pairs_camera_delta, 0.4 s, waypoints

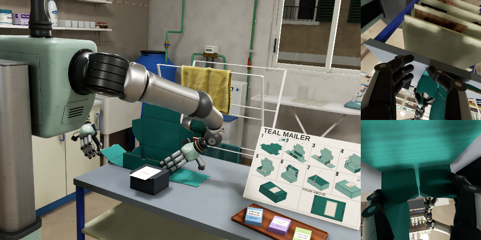R -35 195 1609, -74 51 43, -42 14 -90, 126, tips 0 -87 138, 23 63 148, 0 77 144, -23 78 144. L -401 158 1704, 40 90 -20, 39 3 92, 30, tips 0 25 145, 23 -23 147, 0 -23 147, -23 -23 146. Base. Camera 639, 5 -97 -25

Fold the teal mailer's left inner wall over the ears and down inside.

R: position x=-1 y=+2 z=+1 rotation rx=+0.3 ry=+0.0 rz=-0.3 thumb thumb_x=+0 thumb_y=+19 thumb_z=+8 index index_x=+0 index_y=-12 index_z=+2 middle middle_x=+0 middle_y=-15 middle_z=+5 ring ring_x=+0 ring_y=-20 ring_z=+6 | L: position x=+0 y=+0 z=+7 rotation rx=+0.1 ry=+2.4 rz=+0.1 grip=+1 thumb thumb_x=+0 thumb_y=+0 thumb_z=+0 index index_x=+0 index_y=+0 index_z=+0 middle middle_x=+0 middle_y=+0 middle_z=+0 ring ring_x=+0 ring_y=+0 ring_z=+0 | base forward=+0 left=+0 turn_left=+0.0
